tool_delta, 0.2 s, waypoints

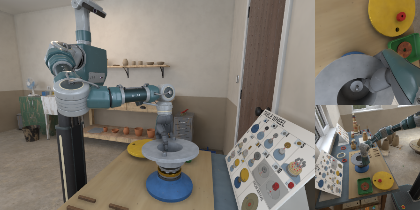R 30 271 568, 19 73 -66, -18 69 70, 11, tips 14 34 122, 18 60 123, 4 61 124, -12 59 122, -28 58 108. Base. Camera 400, 0 17 99, 100 -1 0

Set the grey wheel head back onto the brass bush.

R500503503502500500489t505541479i502479491m501483491r500501500l500499500 B500500500
